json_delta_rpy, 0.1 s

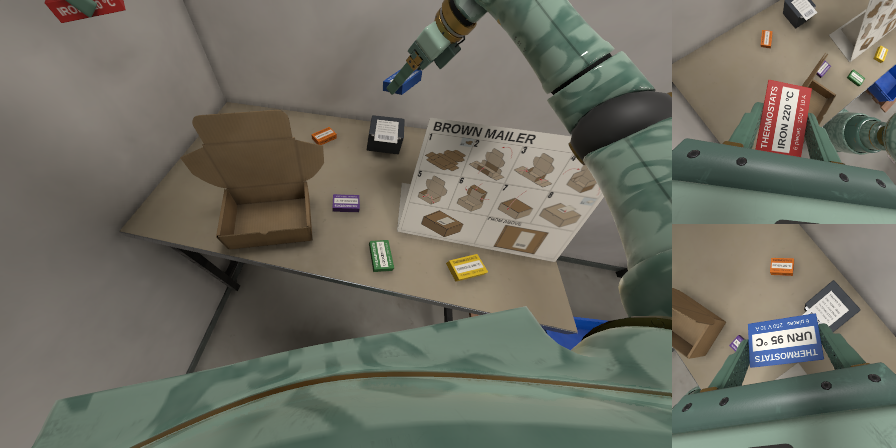R 655 -260 1084, 38 33 -87, 66 -75 1, 83. L 630 264 1247, 18 -53 -83, -95 -31 0, 52. Base. Camera 137 -10 1350, 51 -9 -85, -17 -98 0

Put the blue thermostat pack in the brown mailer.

{"right": {"grip": 0.73}, "left": {"grip": 0.44}, "base": {"forward": -1.7, "left": 11.6, "turn_left": 0.7}}
